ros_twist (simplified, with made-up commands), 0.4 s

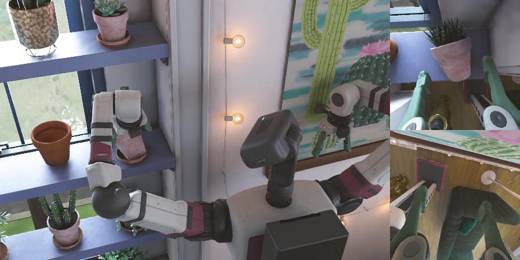R 271 -287 1132, 0 0 -100, 0 -100 0, 100. L 332 350 1281, 53 -1 -85, 21 -97 15, 100. Camera -727 433 2090, 77 -20 -61, -26 -97 0

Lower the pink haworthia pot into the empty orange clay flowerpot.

right_twist: {linear: {x: 0.000, y: 0.000, z: 0.000}, angular: {x: 0.00, y: 0.00, z: 0.00}}
right_gripper: {position: 0.100}
left_twist: {linear: {x: 0.086, y: 0.012, z: -0.053}, angular: {x: -0.14, y: 0.28, z: 0.00}}
left_gripper: {position: 0.100}
